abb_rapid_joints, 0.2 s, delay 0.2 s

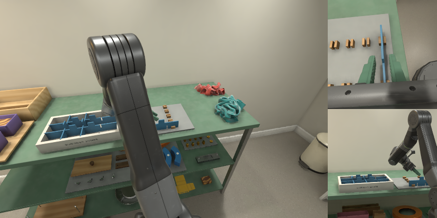R joints -34 37 93 -46 75 -49, 540 79 105, 19 -71 -68, -96 -26 0, 24. Torso joints 416. Base. Camera -81 5 595, 82 4 -58, 5 -100 0
MoveAbsJ [-33.6,36.9,92.8,-46.0,75.0,-49.0], vmax, fine, tool0;
g_MoveTo 24.2;
Set_torso [416.4];
Set_base [0.0,0.0,0.0];

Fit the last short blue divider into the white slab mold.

MoveAbsJ [-30.1,39.0,95.8,-49.3,69.7,-46.8], vmax, fine, tool0;
